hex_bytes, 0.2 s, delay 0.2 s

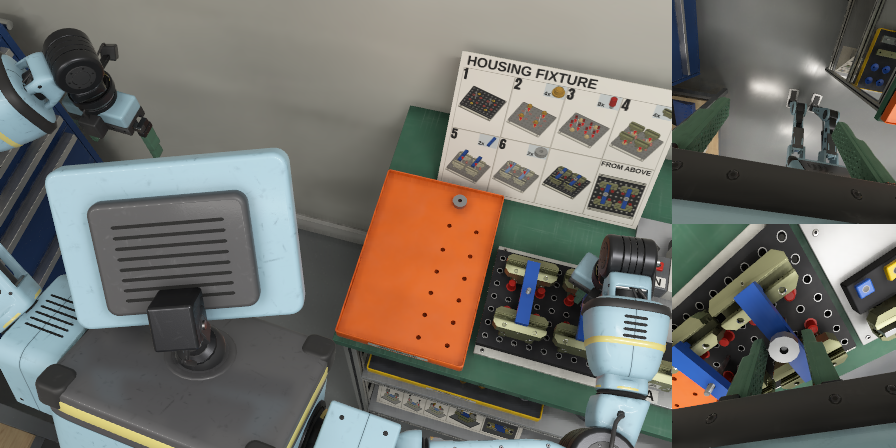R 370 1191 418, 0 100 0, 77 0 -64, 38. L -438 933 644, 0 100 0, 94 0 -35, 110. Base. Camera 1294, -7 89 45, 100 8 0

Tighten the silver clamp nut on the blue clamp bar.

800800800800800800FFF800800800800800800000800800800
